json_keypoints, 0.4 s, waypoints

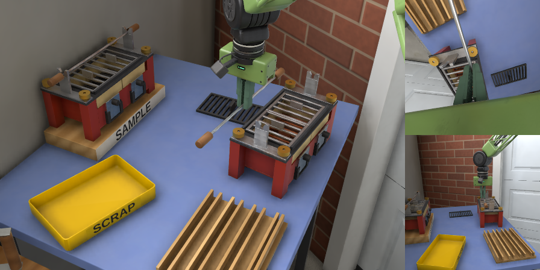R 872 6 190, 0 -1 -100, 82 57 0, 5. Base. Camera 65 416 797, 74 -29 -60, -35 -94 1
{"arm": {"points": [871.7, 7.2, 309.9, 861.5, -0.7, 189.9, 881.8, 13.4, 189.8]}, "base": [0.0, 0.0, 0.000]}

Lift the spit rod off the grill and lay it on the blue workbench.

{"arm": {"points": [856.6, 95.9, 268.0, 848.2, 89.8, 148.0, 864.6, 101.3, 148.0]}}
